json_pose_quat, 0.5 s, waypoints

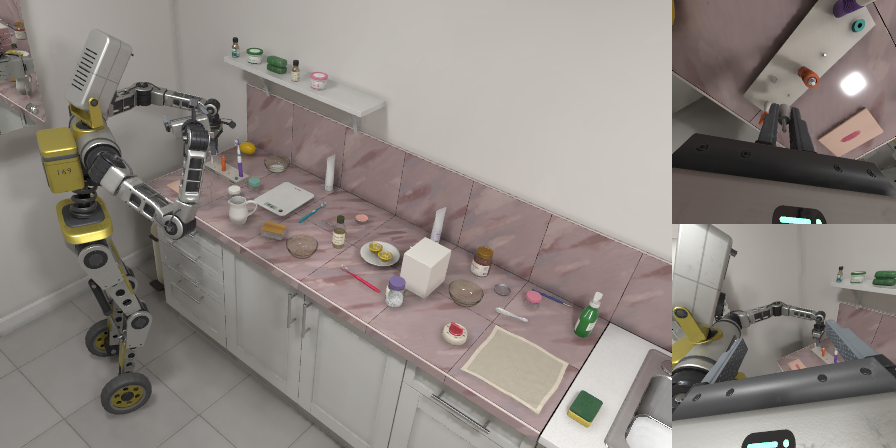R 304 -249 525, 10 99 -7, 99 -9 12, 110. L 559 248 99, 1 0 -100, -63 -78 0, 16. Base. Camera -152 -1943 1325, 44 69 -57, 87 -49 8
{"right": {"position": [0.304, -0.249, 0.525], "rotation": [0.425, -0.512, -0.523, -0.533], "gripper": 0.110}, "left": {"position": [0.559, 0.248, 0.099], "rotation": [0.000, 0.942, -0.335, 0.003], "gripper": 0.016}, "base": [0.000, 0.000, 0.000]}

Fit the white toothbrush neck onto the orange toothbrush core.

{"left": {"position": [0.565, 0.225, 0.120], "rotation": [0.000, 0.983, -0.184, 0.001], "gripper": 0.000}}
